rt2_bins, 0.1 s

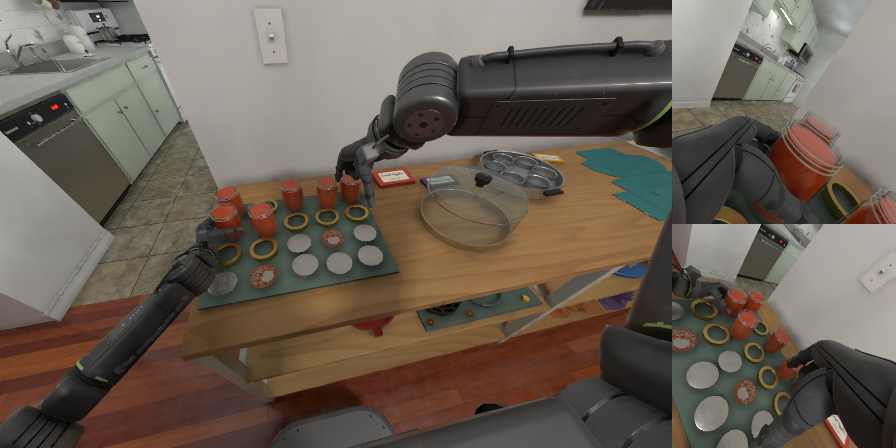R 471 -116 1018, 0 0 -100, 90 43 0, 60, tips 13 -11 103, 13 89 104, 5 36 63, -9 34 55, -18 32 50. L 640 205 819, 75 -60 -29, -62 -78 0, 81, tips 13 10 103, 18 -89 104, 3 -90 105, -11 -90 102, -24 -88 86. Base. Head -11 45. Camera 133 -16 1275, 69 -13 -71, -19 -98 0

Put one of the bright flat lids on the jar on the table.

0 128 128 128 128 128 128 63 128 128 128 128 128 128 128 128 128 128 128 128 128 128 128 128 128 128 128 128 128 0 128 128 128 128 128 128 128 128 128 128 128 128 128 128 128 128 128 128 128 128
